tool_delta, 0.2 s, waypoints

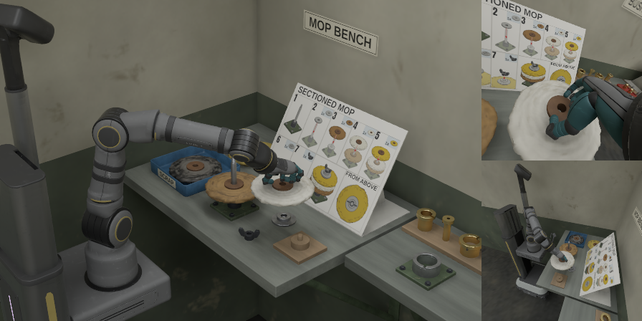R 88 1015 1742, -6 90 43, 99 0 13, 28, tips 14 13 92, 13 68 92, 5 37 53. Base. Camera 1180, -1 48 88, 100 2 0

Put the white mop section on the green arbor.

R561465500500500499485t499518494i503481492m500500499 B500500500
